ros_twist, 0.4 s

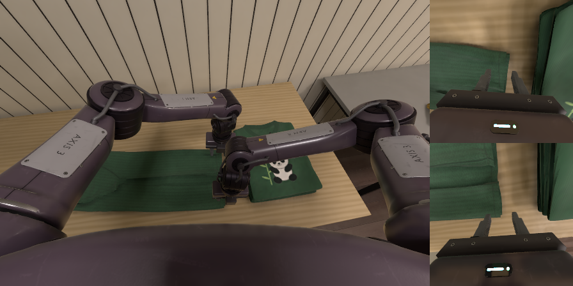R 304 -43 65, 0 6 -100, 5 -100 -6, 47. L 493 -17 62, -1 6 -100, 1 -100 -6, 45. Base. Head 0 58. Camera 126 -1 733, 53 0 -85, 0 -100 0

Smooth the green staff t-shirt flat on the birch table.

right_twist: {linear: {x: 0.007, y: 0.010, z: -0.016}, angular: {x: 0.03, y: 0.01, z: -0.11}}
right_gripper: {position: 0.047}
left_twist: {linear: {x: 0.005, y: -0.031, z: -0.015}, angular: {x: 0.01, y: -0.01, z: -0.03}}
left_gripper: {position: 0.045}
cmd_vel: {linear: {x: 0.000, y: 0.000}, angular: {z: 0.000}}
head: {pan: 0.00, tilt: 0.00}
